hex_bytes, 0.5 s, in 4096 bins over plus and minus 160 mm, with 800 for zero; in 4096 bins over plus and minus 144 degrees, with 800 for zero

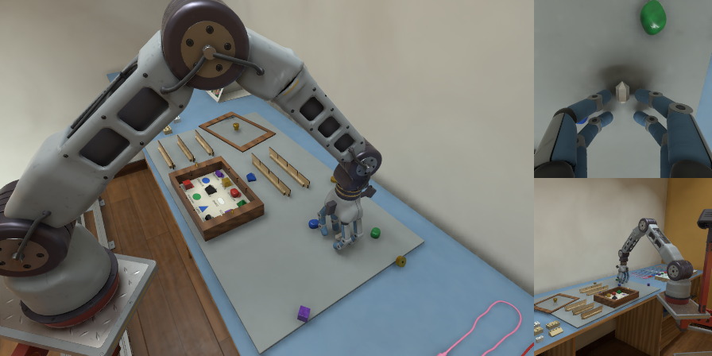R 181 606 503, -3 100 -1, 48 0 -88, 31, tips 18 -23 146, 18 24 146, -18 23 147, -18 -23 147. Base. Camera 1402, 0 63 77, 100 0 0

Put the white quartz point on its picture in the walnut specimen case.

8047FF86E7FF7FE800FAC8008418018007BD7FB8007AA7EE8008577EE800800800
